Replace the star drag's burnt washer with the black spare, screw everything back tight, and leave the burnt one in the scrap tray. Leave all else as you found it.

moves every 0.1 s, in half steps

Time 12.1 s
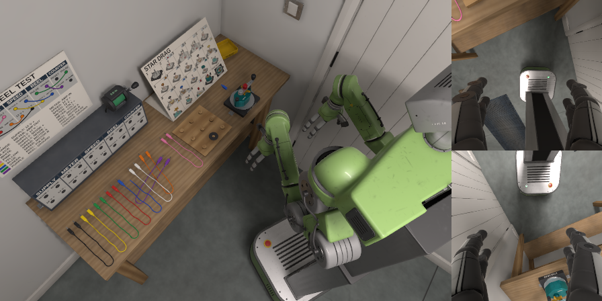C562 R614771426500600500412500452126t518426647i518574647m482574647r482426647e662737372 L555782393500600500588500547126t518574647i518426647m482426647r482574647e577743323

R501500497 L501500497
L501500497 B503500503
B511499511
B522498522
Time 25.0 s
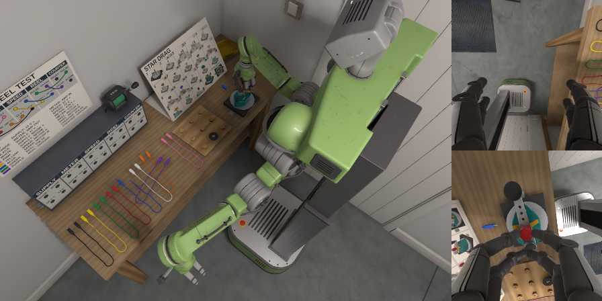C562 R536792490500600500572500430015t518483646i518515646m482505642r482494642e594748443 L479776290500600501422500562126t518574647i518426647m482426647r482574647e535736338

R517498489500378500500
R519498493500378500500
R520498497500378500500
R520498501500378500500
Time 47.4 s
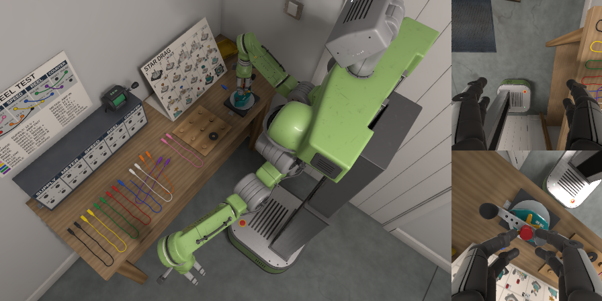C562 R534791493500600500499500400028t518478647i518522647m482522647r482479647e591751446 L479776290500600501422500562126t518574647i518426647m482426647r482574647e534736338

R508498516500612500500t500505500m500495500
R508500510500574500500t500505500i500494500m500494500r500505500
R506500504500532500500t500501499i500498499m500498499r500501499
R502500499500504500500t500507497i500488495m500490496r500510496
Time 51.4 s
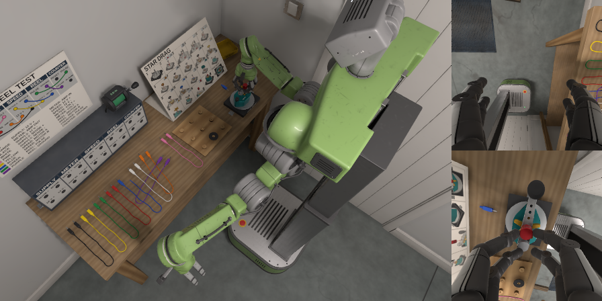C562 R537791489500600501591500458019t518482647i518517647m482514646r482486646e596745442 L479776290500600501422500562126t518574647i518426647m482426647r482574647e534736338

R510498498500456500500t500518493i500478490m500480490r500520490
R516498496500412500500t500518492i500477489m500482491r500518491
R519498499500386500500t500518493i500477489
R522498502500378500500i500476489m500487494
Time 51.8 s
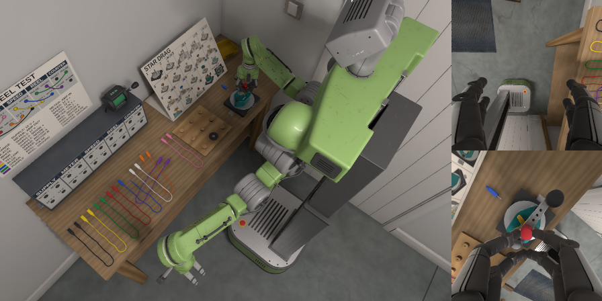C562 R538792488500600500600500500016t518484646i518516646m482505642r482494642e598743440 L479776290500600501422500562126t518574647i518426647m482426647r482574647e534736338

R520498508500378500500
R519498510500380500500
R514496508500414500500
R506494504500460500500
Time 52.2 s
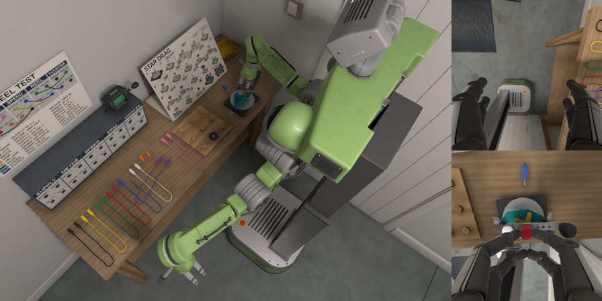C562 R542791490500600500562500578016t519484646i518516646m482505642r482494642e600739440 L479776290500600501422500562126t518574647i518426647m482426647r482574647e534736338

hold
hold
hold
R502484499t500516493i500477490m500488495r500512495
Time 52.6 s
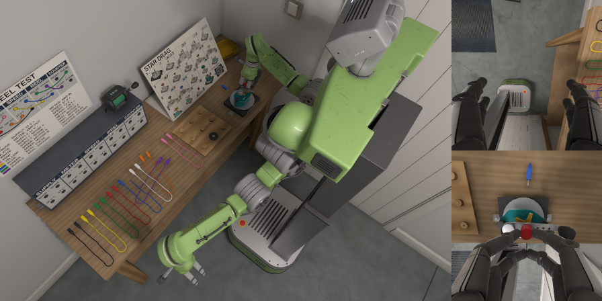C562 R542791490500600500559500581016t519484646i518516646m482505642r482494642e599739440 L479776290500600501422500562126t518574647i518426647m482426647r482574647e534736338

R500472500500504500500t500515494i500479491m500490496r500510496e497500503
R487470500500520500500t500514494i500480492m500491496r500509496
R469476503500542500500i500481492m500492496r500508496
R453490507500566500500t500513495i500482492m500493496
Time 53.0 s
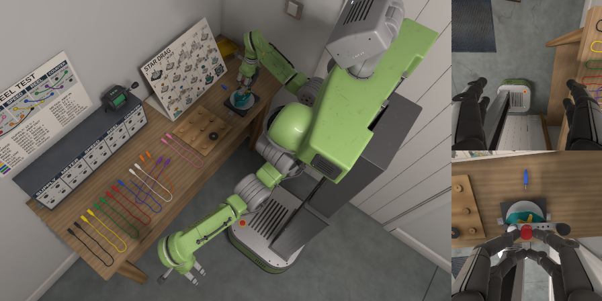C562 R540786490500600500566500575016t519484646i518516646m482505643r482494643e597738442 L479776290500600501422500562126t518574647i518426647m482426647r482574647e534737338

R443504508500584500500
R441512509500594500500t500512495i500483493m500494497r500507497
R448516509501598502500
R453518507501598502500
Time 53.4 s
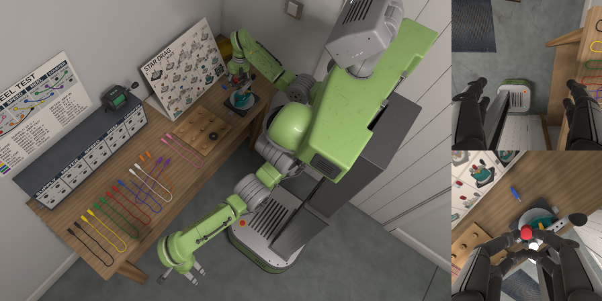C562 R527787492501600500599499513016t519484646i518516646m482506643r482494643e587742447 L479776290500600501422500562126t518574647i518426647m482426647r482574647e534737338

R455520504501598502500
R457522505501600502500
R460524506501600502500
R460524506501600502500
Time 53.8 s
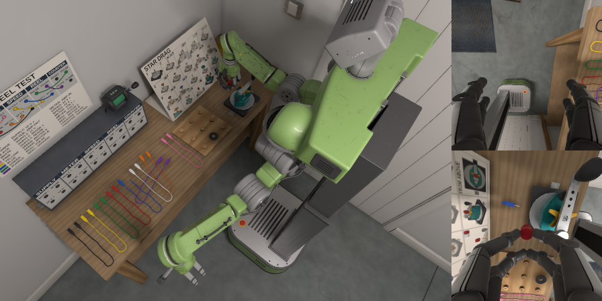C562 R517792493501600500583499445016t519484646i518516646m482506643r482494643e579745451 L479776290500600501422500562126t518574647i518426647m482426647r482574647e534737338

R459526505501600502500
R462530506501600502500
R462534506501600502500
R462540506501598502500
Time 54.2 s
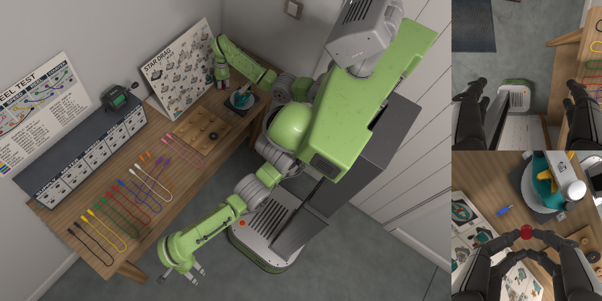C562 R508799495501600500525500403016t519484646i518516646m482506643r482494643e572748454 L479776290500600501422500562126t518574647i518426647m482426647r482574647e534737338

R463544505501596502500
R472550504501586502500
R479552501501572502500
R492550501501546502500
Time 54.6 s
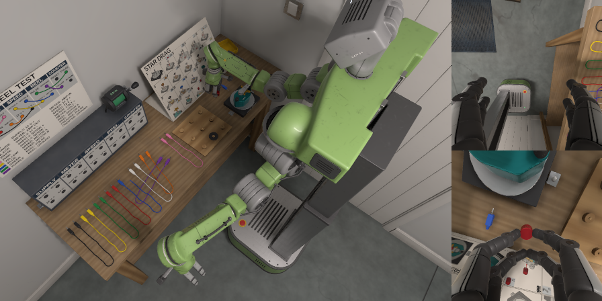C562 R501810495501600499464500407016t519484646i518516646m482506643r482494643e567749456 L479776290500600501422500562126t518574647i518426647m482426647r482574647e534737338

R500542500501520504500
R504534500501506502500
R503524501t500509497i500487495m500496498r500505498
R503512501t500503499i500496498m500498499r500502499
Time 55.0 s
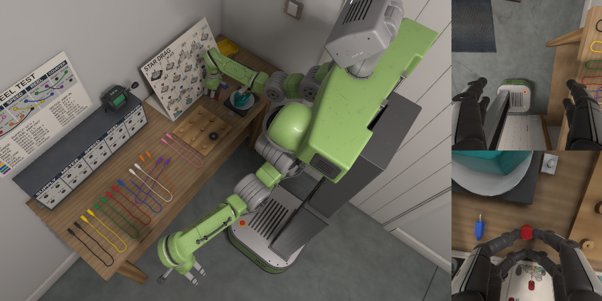C562 R500817495500600500456500410016t519484646i518516646m482506643r482494643e566749456 L479776290500600501422500562126t518574647i518426647m482426647r482574647e534737338

Rt500499500i500501500m500501500r500499500
Rt500499500i500501500m500501500
Rt500498500i500501500m500502500r500498500
Rt500498500i500502500m500502500r500498500
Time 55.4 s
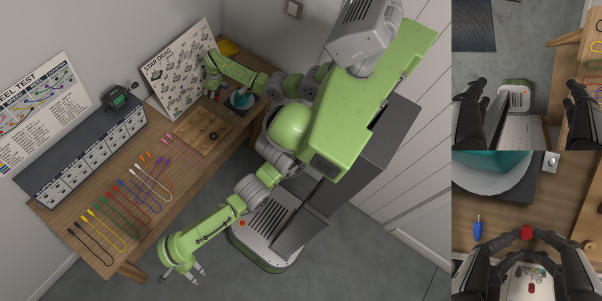C562 R501818495500600500456500410020t519482647i518518646m482508643r482492643e567750456 L479776290500600501422500562126t518574647i518426647m482426647r482574647e534737338

Rt500494500i500506500m500508501r500492501
Rm500512502r500488502
Rt500497500i500503500m500512503r500488503
Ri500501500m500509502r500491502
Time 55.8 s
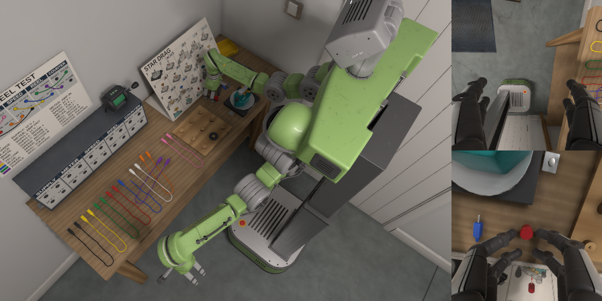C562 R501818495500600500456500410030t519476647i518523647m482516644r482484645e567750456 L479776290500600501422500562126t518574647i518426647m482426647r482574647e534737338

hold
Rm500503501
hold
hold
R502482499r500499500
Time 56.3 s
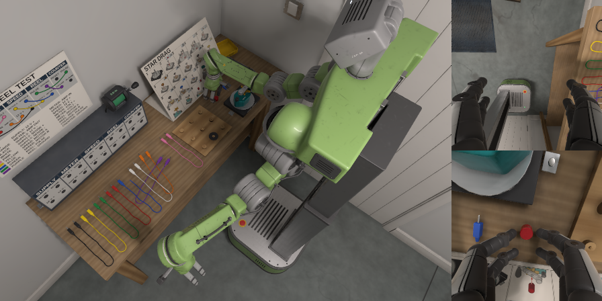C562 R501818495500600500456500410031t519476647i518523647m482523647r482477646e567750456 L479776290500600501422500562126t518574647i518426647m482426647r482574647e534737338

R502462499501498502500t500498500i500503500m500503500r500497500
R508444499501490502500t500497500i500504500m500504500r500496500
R517436500500476500500t500497500
R533426498499456498500
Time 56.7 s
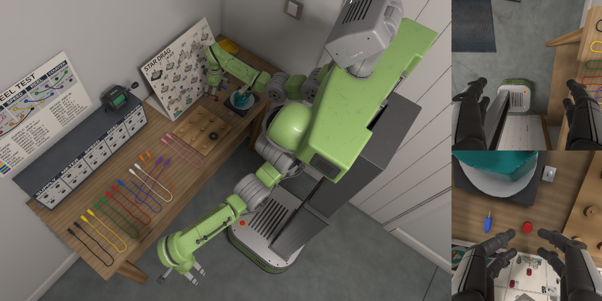C562 R502808495499600500463500407036t519474647i518527647m482526647r482474646e569750455 L479776290500600501422500562126t518574647i518426647m482426647r482574647e534737338

R550420496499436498500
R569422496499418498500
R584428497499404498500
R593438493499402498500
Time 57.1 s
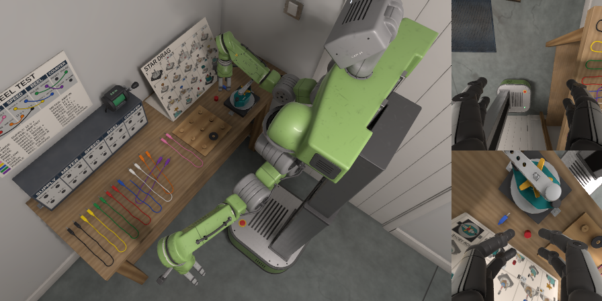C562 R515792494499600501518501402038t519473647i518527647m482527647r482473646e577749452 L479776290500600501422500562126t518574647i518426647m482426647r482574647e534737338

R596448494501406497500
R593466493500418496500
R585486494499434496500
R563516498499454496500
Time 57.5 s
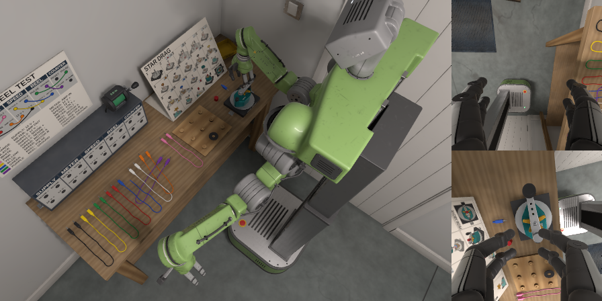C562 R533784493499600501570501428038t519473647i518527647m482527647r482473646e591745446 L479776290500600501422500562126t518574647i518426647m482426647r482574647e534737338

R540540500499470498500
R519550499499486498500
R506548500
R503538501
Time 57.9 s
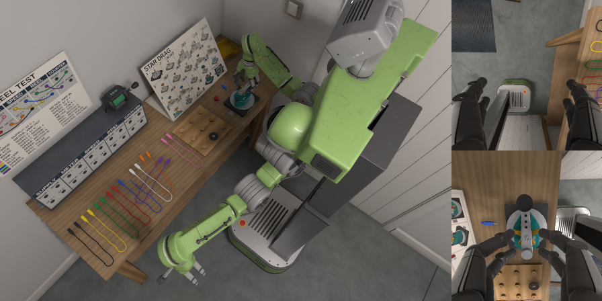C562 R538793493500600500579500439038t519473647i518527647m482527647r482473646e595749444 L479776290500600501422500562126t518574647i518426647m482426647r482574647e534737338

R503528501
R504514499
hold
hold
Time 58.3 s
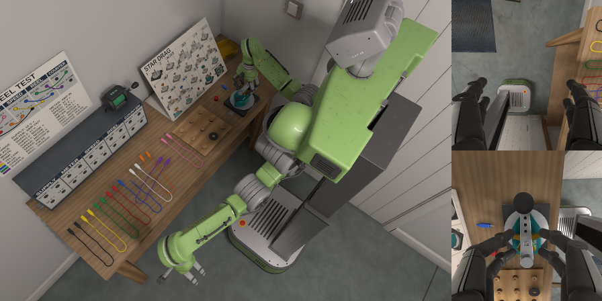C562 R538797493500600500579500438038t519473647i518527647m482527647r482473646e595751443 L479776290500600501422500562126t518574647i518426647m482426647r482574647e534737338

hold
R501500502
Rt500503500i500497500m500497500r500502500
R503500501t500509500i500492500m500491500r500508500
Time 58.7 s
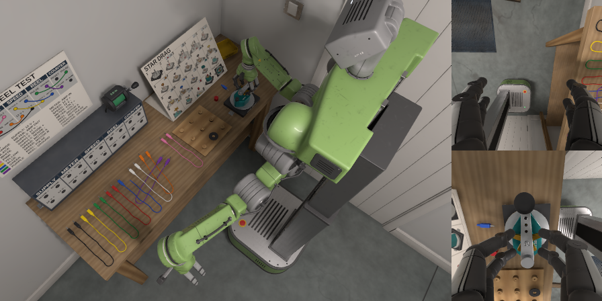C562 R538797493500600500579500438035t519475647i518526647m482526647r482474646e595751443 L479776290500600501422500562126t518574647i518426647m482426647r482574647e534737338

Rt500513500i500488500m500488500r500511500
Rt500511500i500488500m500488500r500511500
Ri500495500m500494500r500504500
Rt500502499m500498499
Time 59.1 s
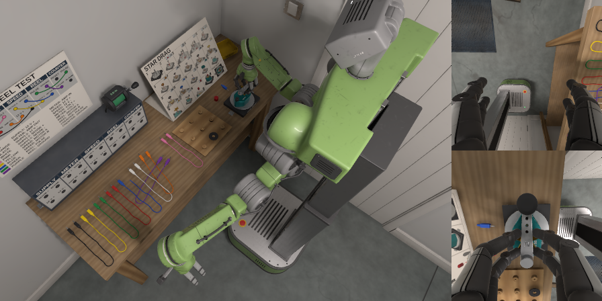C562 R538797493500600500579500438016t519485648i518517647m482518648r482482647e595751443 L479776290500600501422500562126t518574647i518426647m482426647r482574647e534737338

Rt500507497i500492497m500490496r500509497
Rt500512495i500484494m500483493r500517494
R502498499t500515494i500479491m500478491r500522491
R502488499t500514494i500480491m500479491
R502474499r500520491
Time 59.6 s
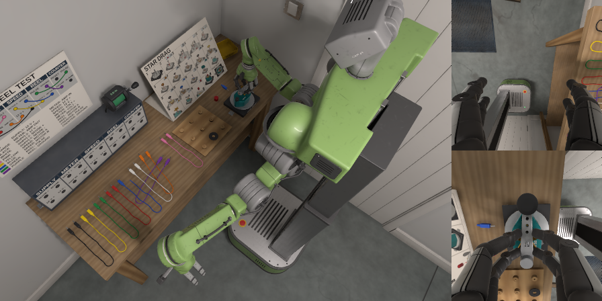C562 R538796493500600500579500438013t519486647i518516646m482516647r482483647e595751443 L479776290500600501422500562126t518574647i518426647m482426647r482574647e534737338

R502464499
R501462497500498500500
R489466487500494500500
R475474473500490500500
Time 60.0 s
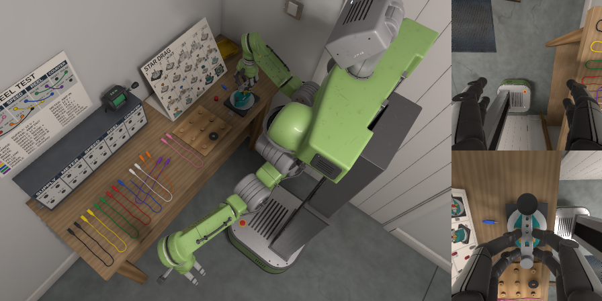C562 R537789492500600501580501440013t519486647i518515646m482517647r482483646e594747444 L479776290500600501422500562126t518574647i518426647m482426647r482574647e534737338

R459484458500486500500
R448492447500480500500
R436500436500472500500
R429506428498466501500
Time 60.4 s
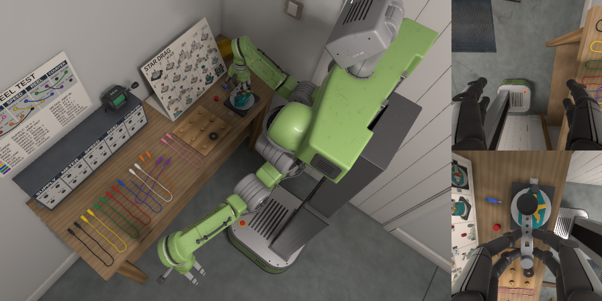C562 R526788481500600501588500452013t519486647i518515646m482517647r482483646e590746442 L479776290500600501422500562126t518574647i518426647m482426647r482574647e534737338

R422512422498460501500
R418516417498454501500
R416520416499450503500
R416522416499448503500
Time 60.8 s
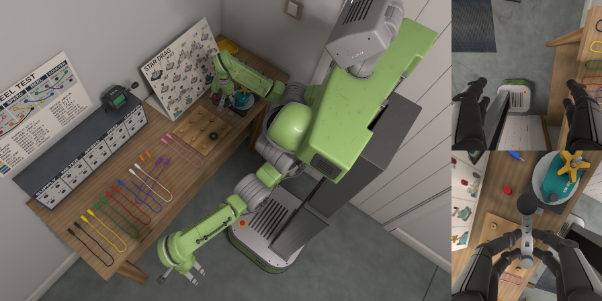C562 R509791464501600500598499482013t519486647i518515646m482517647r482483646e580746440 L479776290500600500422500562126t518574647i518426647m482426647r482574647e534737338

R418526417501450502500
R420528421501452502500
R426530427499458503500
R435530434498464505500
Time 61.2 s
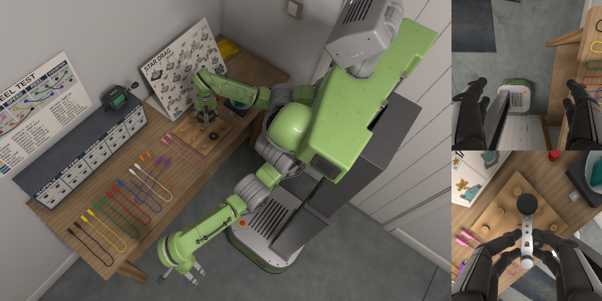C562 R492798447502600501599498517013t519486647i518515646m482517647r482483646e567744436 L479776290500600501422500562126t518574647i518426647m482426647r482574647e534737338

R445532444498470505500
R452532452499476503500
R463532463499482503500
R472534472500488504500
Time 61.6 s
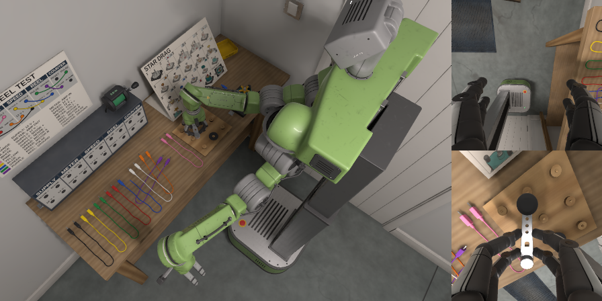C562 R481805437501600500594499535013t519486647i518515646m482517647r482483646e557742433 L479776290500600501422500562126t518574647i518426647m482426647r482574647e535737338

R484534487500492504500
R494528496
R501516502
R503506501
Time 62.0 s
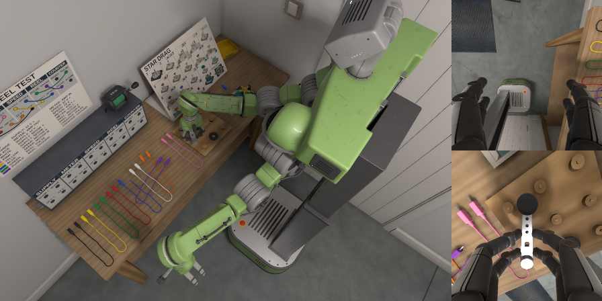C562 R478811435500600500592500538013t519486647i518515646m482517647r482483646e556742432 L479776290500600501422500562126t518574647i518426647m482426647r482574647e535737338

hold
hold
R504510500500496500500
R504522500500492500500
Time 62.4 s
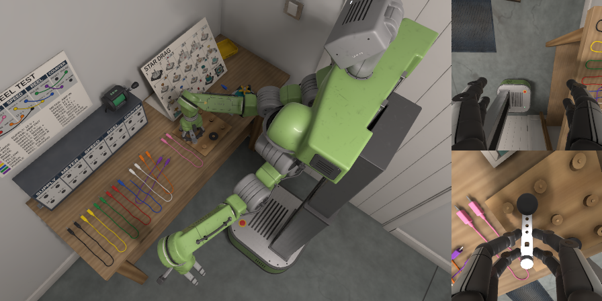C562 R478812435500600500592500539013t519486647i518515646m482517647r482483646e556742432 L479776290500600501422500562126t518574647i518426647m482426647r482574647e535737338

R504526500
R503518501t500510496i500486494m500484494r500515494
R503510501500498500500t500504498i500495498m500494498r500505498
Rt500499500i500501500m500501500r500499500
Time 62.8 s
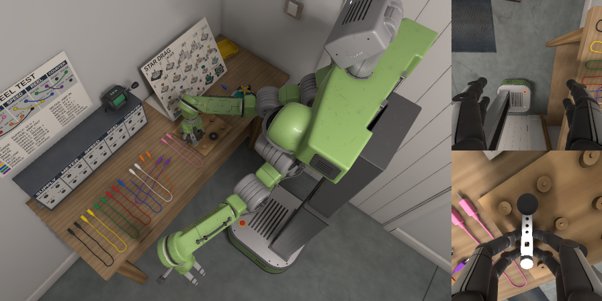C562 R479816435500600500591500542014t519486647i518516647m482517647r482482646e555743432 L479776290500600501422500562126t518574647i518426647m482426647r482574647e535737338

Rt500499500i500501500m500501500r500499500
Rt500498500i500501500m500502500r500499500
Rt500498500i500502500m500502500r500498500
Rt500493500i500505500m500505500r500495500
Rt500489500i500509500m500509500r500490500
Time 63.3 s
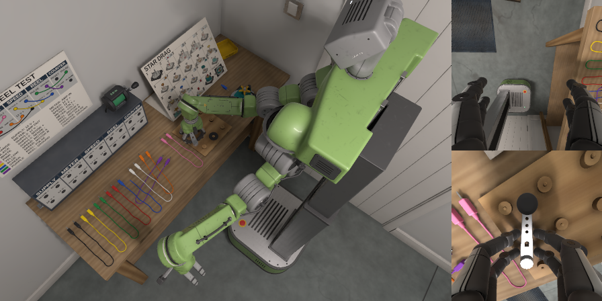C562 R479816435500600500591500542021t519482647i518519647m482520647r482479647e555743432 L479776290500600501422500562126t518574647i518426647m482426647r482574647e535737338

Rt500491500m500507500r500493500
Rr500497500
hold
hold
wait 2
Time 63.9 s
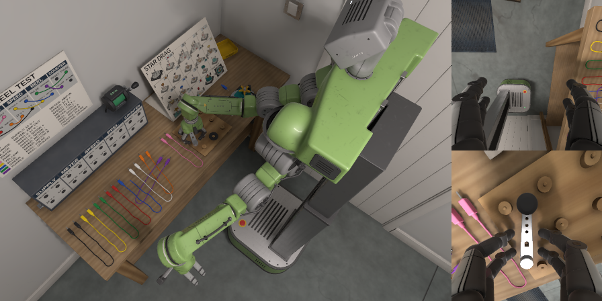C562 R479816435500600500591500542038t519473647i518527647m482527647r482473647e555743432 L479776290500600501422500562126t518574647i518426647m482426647r482574647e535737338

R503482501
R503462501501502502500t500504500i500497500m500496500r500503500
R506446504501510502500t500503499i500497499m500496499r500503499
R514440510500522500500t500507498i500490497m500490497r500510497
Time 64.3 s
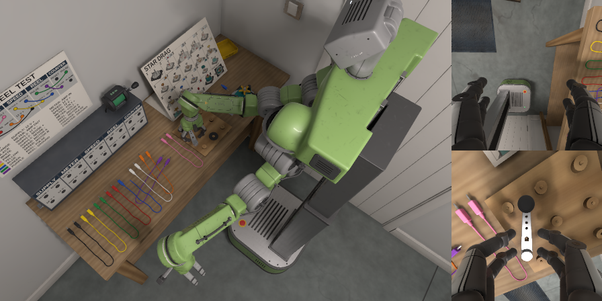C562 R479810435499600500592500539033t519476647i518525647m482525647r482475647e557743432 L479776290500600501422500562126t518574647i518426647m482426647r482574647e535737338

R531438527499546498500t500503500i500496500m500497500r500503500
R548442544499572498500t500504499i500494499m500494499r500506499
R558450553500590500500t500499501i500502501m500502501r500498501
R561460554500598500500t500499501r500499501
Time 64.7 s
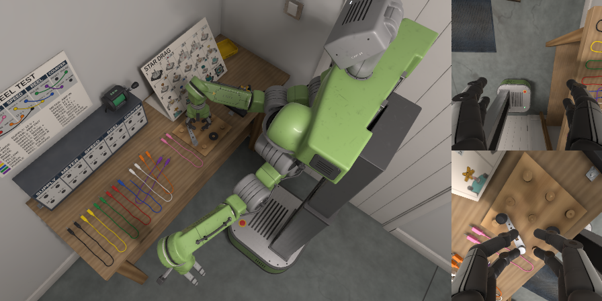C562 R487798443499600500600501494023t519480646i518519646m482519646r482481645e564745435 L479776290500600501422500562126t518574647i518426647m482426647r482574647e535737338

R560468552499600498500t500499501i500502501
R557474549499600498500
R552478549499600498500
R552480547499602498500
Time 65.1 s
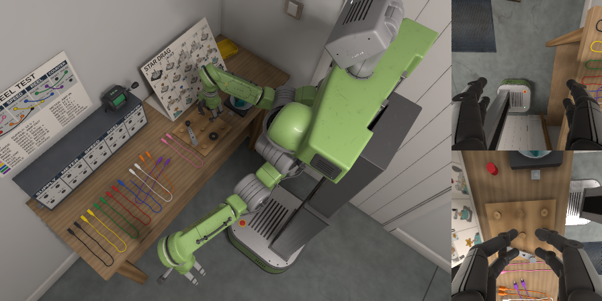C562 R499792453499600500571501430027t519479647i518521646m482522646r482479647e573748438 L479776290500600501422500562126t518574647i518426647m482426647r482574647e534737338

R552482547499602498500
R552482547499600498500
R552484547499600498500
R553486546499602498500
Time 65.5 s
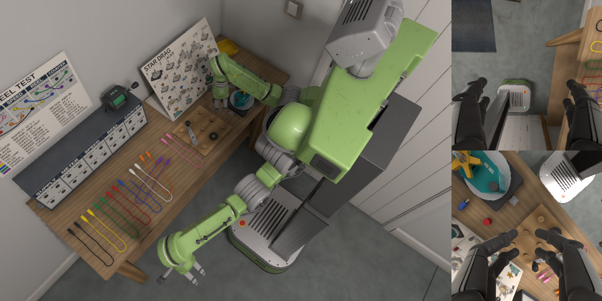C562 R508789461499600500515501401027t519479647i518521646m482522646r482479647e579750440 L479776290500600501422500562126t518574647i518426647m482426647r482574647e534737338

R554488548499602498500
R553488551499600498500
R556490552499600498500
R558490553500600500500
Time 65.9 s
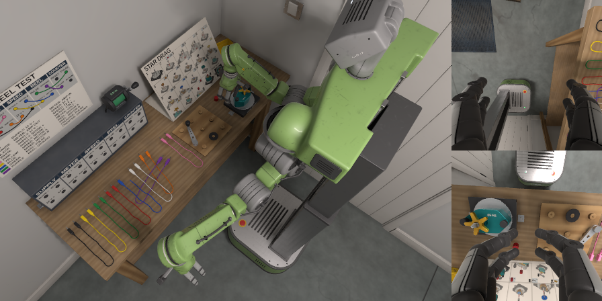C562 R520786473499600500438500422027t519479647i518521646m482522646r482479647e585752442 L479776290500600501422500562126t518574647i518426647m482426647r482574647e534737338

R563492555500600500500
R566494559499596498500
R566502559499586498500
R561512554500572500500
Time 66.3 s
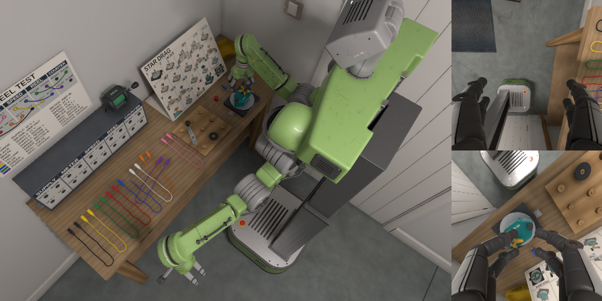C562 R531785483499600500404499473027t519479647i518521646m482522646r482479647e592751443 L479776290500600501422500562126t518574647i518426647m482426647r482574647e534737338

R541532536502546499500
R520548518501524497500
R508552505
R503544501500502500500
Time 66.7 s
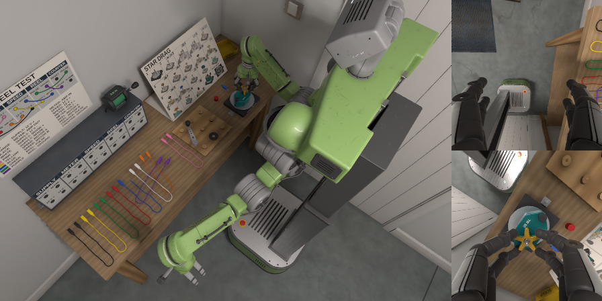C562 R538792490500600500400500503027t519479647i518521646m482522646r482479647e594757444 L479776290500600501422500562126t518574647i518426647m482426647r482574647e534737338

R502536499
R502526499t500503500i500497500m500498500r500503500
R504514499501494502500t500505500i500495500m500496500r500505500
R504506500501490502500t500505500r500505500
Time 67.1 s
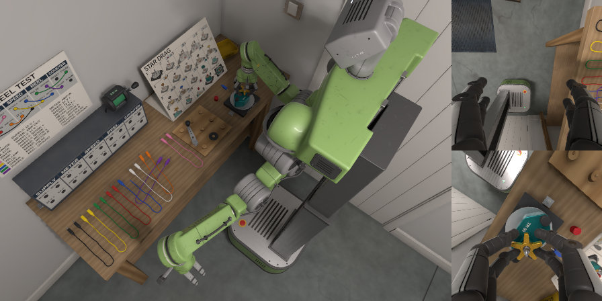C562 R538800490500600500400500501022t519481647i518519647m482520646r482480647e595761443 L479776290500600501422500562126t518574647i518426647m482426647r482574647e534737338

R504500500500498500500t500505500i500495500m500496500r500501500
R502500499500506500500t500505500i500495500m500495500r500500499
R500500500500506500500t500505500i500495500m500499500
Rt500505500i500495500
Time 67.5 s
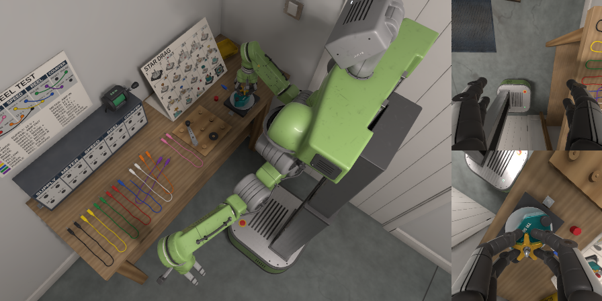C562 R538800490500600500400500502010t519487647i518514647m482519647r482480647e595761443 L479776290500600501422500562126t518574647i518426647m482426647r482574647e534737338

Rt500501499i500498499m500496499r500503499
Rt500504498i500493497m500490497r500510498
Rt500508496i500488494m500483494r500516495
R504500499500496500500t500510495i500486493m500481492r500519493
R504500500500486500500m500481492
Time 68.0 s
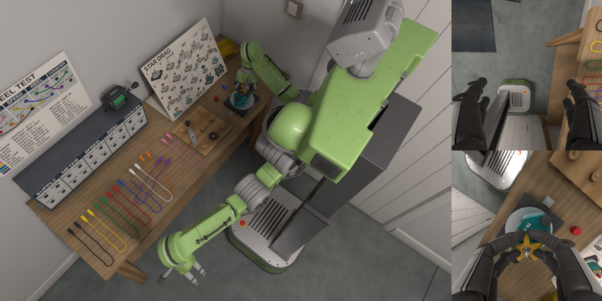C562 R538800490500600500400500501002t519491645i518509645m482517646r482482646e595761443 L479776290500600501422500562126t518574647i518426647m482426647r482574647e534737338

R509500501500448500500t500509496i500487494m500481492r500518493
R512500504500408500500m500481492r500519492
R513500506500386500500i500486494m500480492
R514500508500382500500r500520492
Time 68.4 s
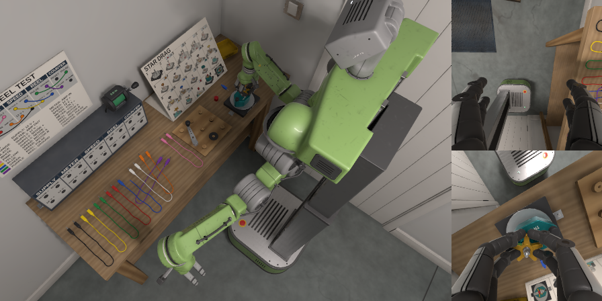C562 R540800490500600500415500448001t519491645i518509645m482517646r482482646e596759442 L479776290500600501422500562126t518574647i518426647m482426647r482574647e534737338

R510500511500382500500
R509500512500382500500
R507498512500382500500
R503500514502382499500
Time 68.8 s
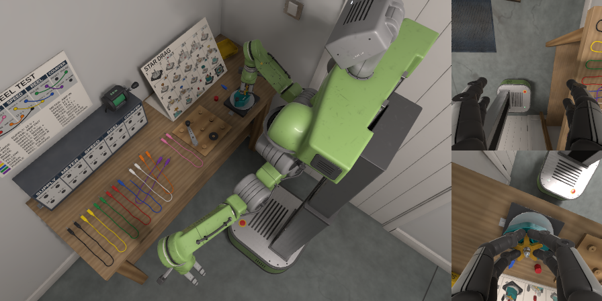C562 R541800492500600500484500401001t519491645i518508645m482517646r482482646e597756443 L479776290500600501422500562126t518574647i518426647m482426647r482574647e534737338

R500500513503382501500
R498498511501382502500
R495500510500382500500
R493500509500382500500
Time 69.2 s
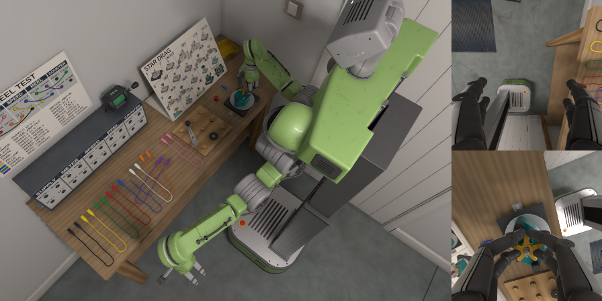C562 R541800495500600500564500424001t519491645i518508645m482517646r482482646e596753444 L479776290500600501422500562126t518574647i518426647m482426647r482574647e534737338

R492500507502382499500
R491500503502382499500
R490500502500382500500
R489500500500382500500
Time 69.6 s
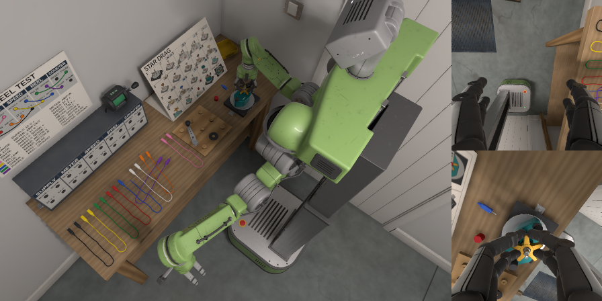C562 R538800496501600500600499499001t519491645i518508645m482517646r482482646e594749445 L479776290500600501422500562126t518574647i518426647m482426647r482574647e534737338

R490500497501382502500
R492498495501382502500
R493500492500382500500
R495500491500390500500t500507497i500490495m500485494r500515494
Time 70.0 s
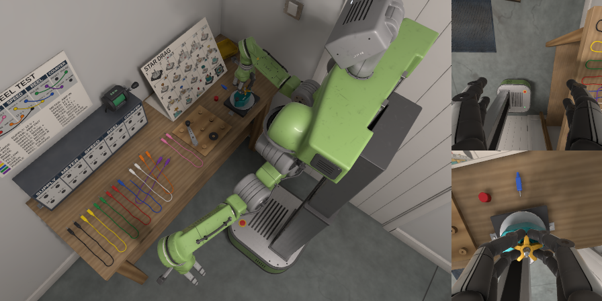C562 R536800495500600500566500575001t519491645i518508645m482517646r482482646e594746445 L479776290500600501422500562126t518574647i518426647m482426647r482574647e534737338

R500498494500430500500t500502499i500496499m500495499r500505499
R501494497t500499500i500501500m500501500r500499500
R502482499t500499500i500501500m500501500r500499500
R503470501501508502500t500498500i500502500m500502500r500499500
